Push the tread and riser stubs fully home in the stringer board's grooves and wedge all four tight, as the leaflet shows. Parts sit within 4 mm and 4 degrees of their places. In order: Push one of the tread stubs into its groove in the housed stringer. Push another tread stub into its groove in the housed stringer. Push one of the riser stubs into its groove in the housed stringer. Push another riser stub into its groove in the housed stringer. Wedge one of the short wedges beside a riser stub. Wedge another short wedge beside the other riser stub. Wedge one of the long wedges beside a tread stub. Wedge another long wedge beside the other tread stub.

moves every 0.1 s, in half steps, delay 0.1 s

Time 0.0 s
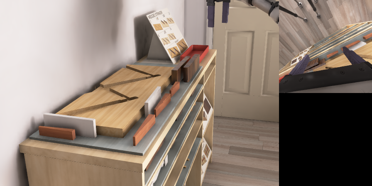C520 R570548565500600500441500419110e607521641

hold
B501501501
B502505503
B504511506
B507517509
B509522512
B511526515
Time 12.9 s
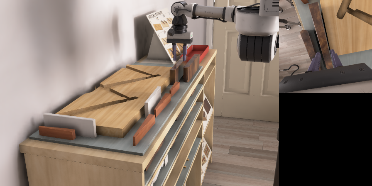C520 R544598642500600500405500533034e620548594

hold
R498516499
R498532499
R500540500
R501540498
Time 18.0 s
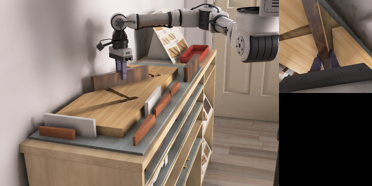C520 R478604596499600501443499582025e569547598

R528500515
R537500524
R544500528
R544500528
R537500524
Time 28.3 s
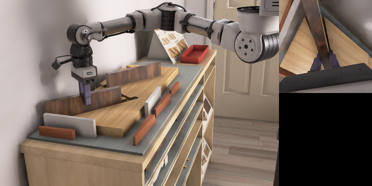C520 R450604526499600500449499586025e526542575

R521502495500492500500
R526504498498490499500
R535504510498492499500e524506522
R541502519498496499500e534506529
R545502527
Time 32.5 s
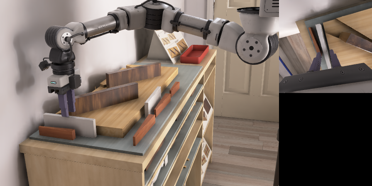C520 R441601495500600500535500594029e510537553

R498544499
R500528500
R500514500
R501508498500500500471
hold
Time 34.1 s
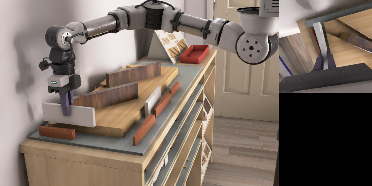C520 R441596495499600500535501594012e511533553

R515412545500506500500
R524424571500508500500
R533450599500510500500
R539476615501512498500
R541494622501514498500e568498577
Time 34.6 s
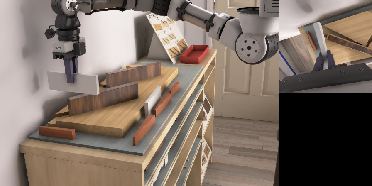C520 R447577512499600500541501591012e524524565

R543498620498514499500
R541500622498514499500
R541500622500514500500
R540500621501514498500
R540500621501514498500
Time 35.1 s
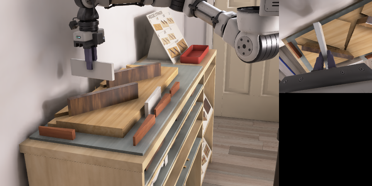C520 R458577544499600500552501585012e543524582

R541500622500514500500
R541500622500514500500
R541500622500514500500
R541502622501514498500
R541502622501514498500
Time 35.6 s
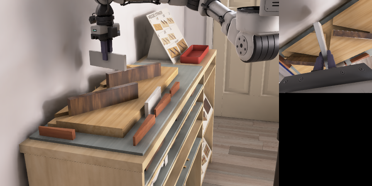C520 R469577576499600500562501578012e560526590

R541500622500514500500
R541500622502514501500
R541500622503514500500
R540500621501514498500
R540502621500514500500
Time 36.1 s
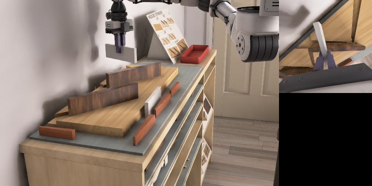C520 R480577608500600500572500570012e569528594

R541502622500514500500
R543504620503514500500
R538514612503514500500
R534526602503512500500
R525530576500508500500
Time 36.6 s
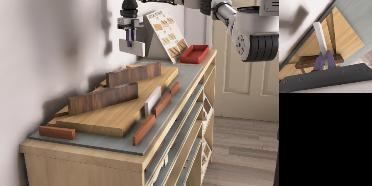C520 R490579639500600500580500560012e568533595

R515526548
R506514519503502500500
R501504506503502500500
hold
hold
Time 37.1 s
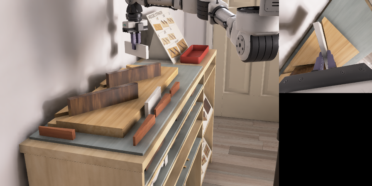C520 R493584648500600501582500557012e567536595

R498520499
R498542496499500502500
R500560497
R500562500
R498558499
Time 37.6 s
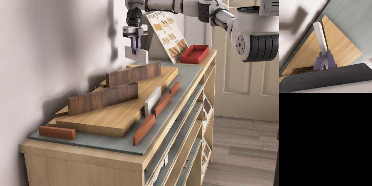C520 R493593647499600500582500557012e568541597

R498552499
R500538500
R500526500
R501514498
R501510498
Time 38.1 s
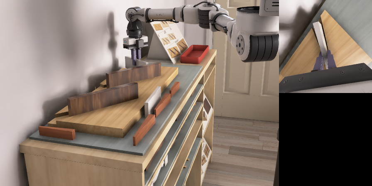C520 R493604647499600500582501557012e569545597

R504506501
R507504500
R508502499
R509504494
R510504490
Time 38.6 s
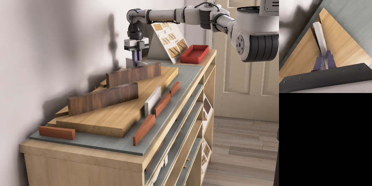C520 R494605647499600500582501557012e571545598

R512504484
R515504479
R516504474
R514504476
R512504479
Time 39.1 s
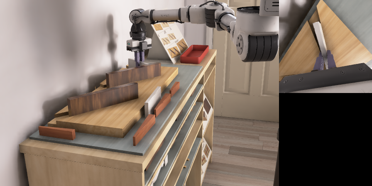C520 R498605642499600500582500557012e578544599

hold
R502506494
hold
hold
R500504497
R498504499500500500513
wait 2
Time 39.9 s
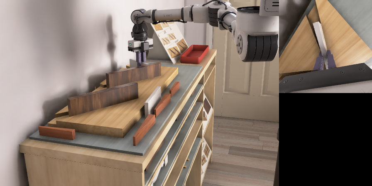C520 R499605641499600500582500557012e579543599

hold
hold
hold
R500498500
R500484500
R500466500
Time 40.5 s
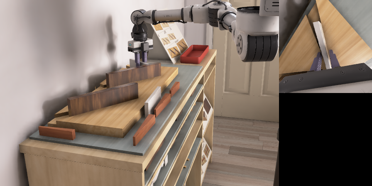C520 R499605641499600500582500557025e579543599

R500444500
R500434497
R502448480500506500500
R505472455500512500504
R510488424498520499500
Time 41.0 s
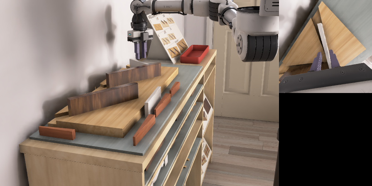C520 R499592636499600501584500554025e581536598

R511494398497526500500e548484497
R512498379499530502500
R514500373500534500500
R513498370498534499500
R513500370498534499500
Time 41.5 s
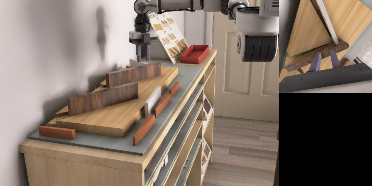C520 R502591609499600501595501532029e592530596

R513500370498534499500
R513500370498534499500e507500500
R513498370497534500500e498508503
R512500372497534500500e487502501
R512500369498534499500e475506504
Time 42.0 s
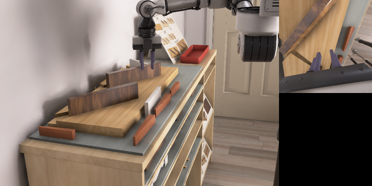C520 R505591576499600501600501502029e593526595

R513506370498534499500e463506504
R512524379498532499500e453498501
R511542390498528499500
R506544419497520500500
R504534449497512500500
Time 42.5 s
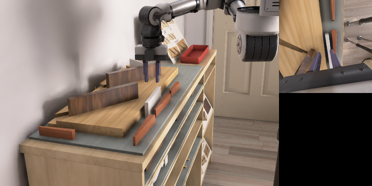C520 R508598545500600501597500474029e581526595

R503518475498506499500
hold
hold
hold
R499526502
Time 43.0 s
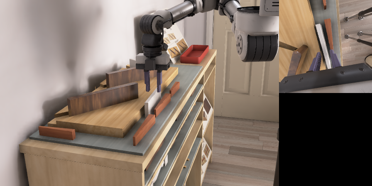C520 R509601540500600500596500470029e579526595

R496550502
R497548500
R497528500
R500512500
R500506500500500500471
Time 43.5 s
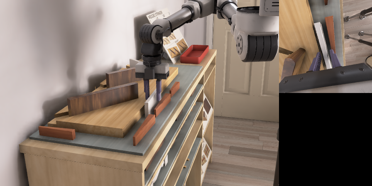C520 R508610541500600500596500470029e576530596

hold
hold
hold
hold
hold
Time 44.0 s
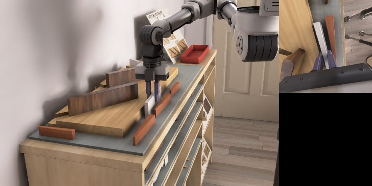C520 R508610541500600500596500470013e576530596

R500498500
R500484500
R502466501
R500440503
R494418505500496500500
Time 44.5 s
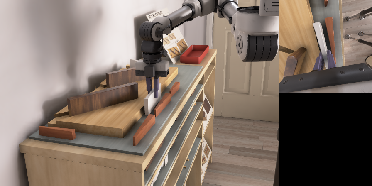C520 R508603541500600500596500471012e578527595

R480408518502488501500e511474491
R460408533500476500500e496506502
R436416556500460500500e473532508
R416430571500448500500e455532505
R406456581502440501500e445522498
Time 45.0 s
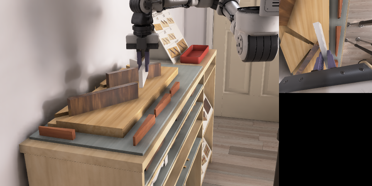C520 R496581551500600500600500497012e575528595

R403480583502438501500e443508491
R403496583502438501500
R405504583502440501500
R420518568502448501500
R439530552502462501500
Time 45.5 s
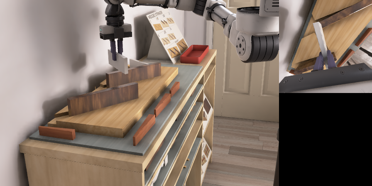C520 R472578571500600499588500548012e559533592

R464532531502478501500
R482528515502490501500
R495518504
hold
hold
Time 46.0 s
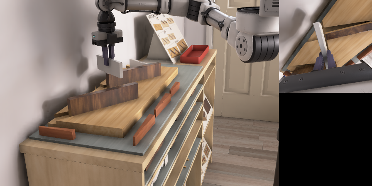C520 R467584576500600500582500557012e556536592

hold
R500520500
R501542498
R503558500499500502500
R501562498
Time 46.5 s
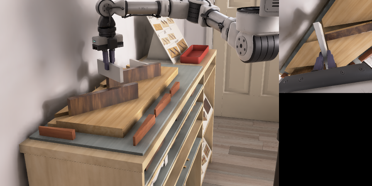C520 R468591575499600500582500557012e556540593

R501560498
R498552499
R500538500
R500524500
R500514500
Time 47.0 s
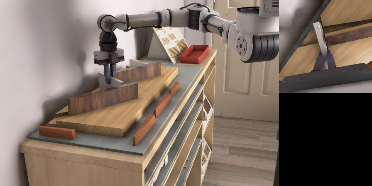C520 R468603576499600500582501557012e557546594

R500510500
R504506501
R508504499
R510504497
R509504494
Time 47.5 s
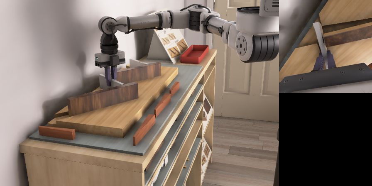C520 R469605575499600499582501557012e558546594

R510504490
R513504485
R517504480
R517504475
R516506477
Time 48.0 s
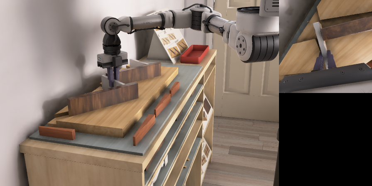C520 R472605571499600499582501557012e560546595

R514506480
R509506487
hold
hold
R506506495
R510506492
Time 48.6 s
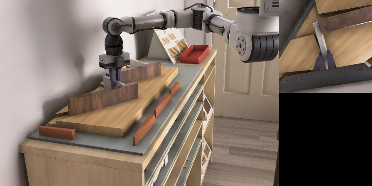C520 R473605569499600500582501557012e560546595

R514504490
R520504489
R525504488
R526504491
R523504492
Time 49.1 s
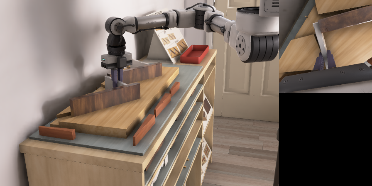C520 R476605568497600500582502558012e563545596

R521504495
R517502497
R514502498
hold
hold
R506502499501500496500
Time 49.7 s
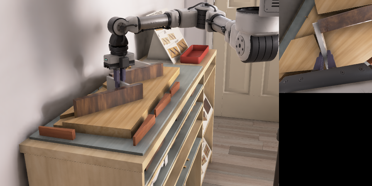C520 R477605567497600500581502558012e564545596

R500504497501498496513
hold
hold
R501502498
hold
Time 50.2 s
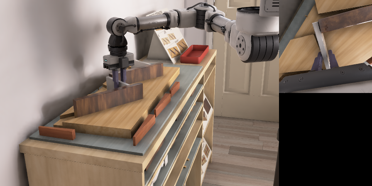C520 R477605567499600500581501559025e563545596

hold
R500498500
R500484500
R500466500e498494499
R500444500e500480497
R498430496498498499500
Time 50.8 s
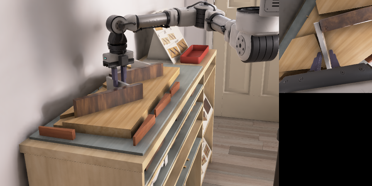C520 R477600567499600500581501559025e563543596

R491440479498494499500
R482464456497490498508
R470484425496484495500
R460496401495478494500
R456500386493474493500
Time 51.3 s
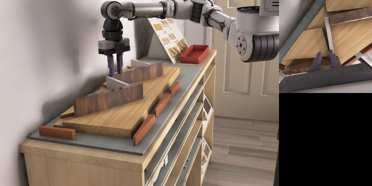C520 R472589555502600498575500566025e552538591

R454502382491474491500
R454500382491474491500
R453502379493474493500
R455502380493474493500
R455506380494474491500e409514417
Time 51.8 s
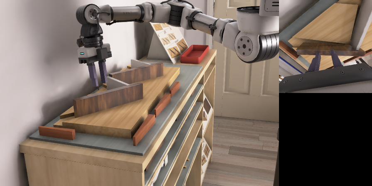C520 R460590524511599492557500582033e527540575

R454520382494474491500e412524409
R454540382496474492500e419532404
R458564390496474492500
R461576402497478493500
R472566429498484496500
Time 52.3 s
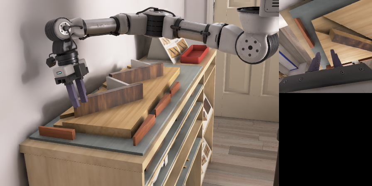C520 R449599494521597492537500593033e507548550

R482544456498490499500
R491520481
hold
R500500500500500500500
R500500500
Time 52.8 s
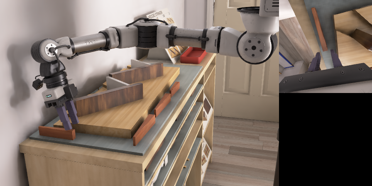C520 R445607486523597492531500595033e504552544

hold
R499502502
R499514502
R499528502
R500530500
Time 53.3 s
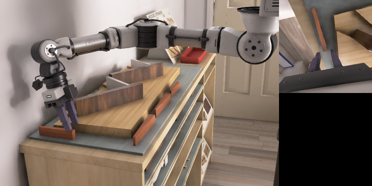C520 R445609486524597492531500595033e504553544

R500522500497500500500
R500512500
R500508500500500500466
hold
hold
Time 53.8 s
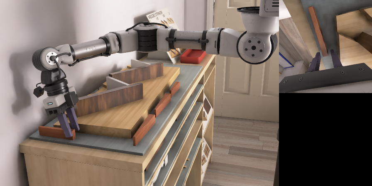C520 R445613486524597492530501595033e504555544

hold
hold
hold
hold
hold
R500496500
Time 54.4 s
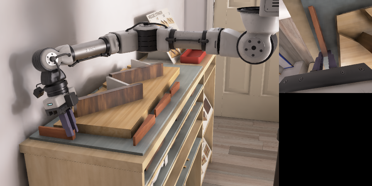C520 R445613486524597492531501595016e504555544

R500484500
R500466500
R499440502
R500418503
R507406515
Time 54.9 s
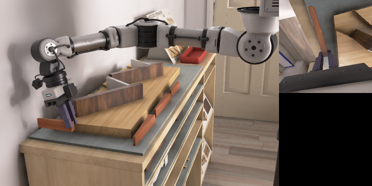C520 R445602486524597492530501595016e504549544

R516408533
R527420563
R539436586e548444571
R548462605
R553484613498498499500
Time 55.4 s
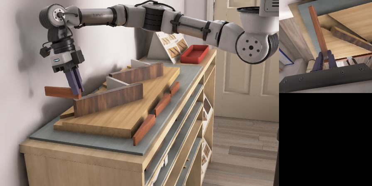C520 R453583503523597492530501595016e514536558

R550500616498486499500
R548502619500472500500e567478569
R547502621501454498500e563476556
R546500623501442498500e564486552
R541502622500434500500e564488548
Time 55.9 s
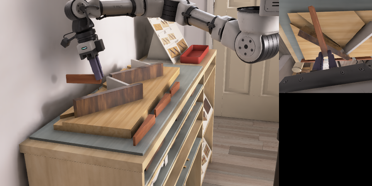C520 R466583534525597499500501600016e531533577

R537502624500434500500e569472541
R536500626500434500500
R533500623500432500500
R529502626500432500500
R523502627502434501500
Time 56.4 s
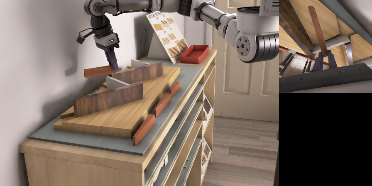C520 R475584567521597513443501582016e549530587

R520500629502434501500
R518500628502432501500
R514502630500432500500
R511502630500434500500
R508502631500434500500
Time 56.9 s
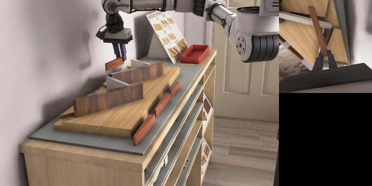C520 R480584601509597523407500536016e564533594

R507502629502432501500
R502502629502432501500
R500502629502434501500
R498502631502434501500
R497504630502434501500
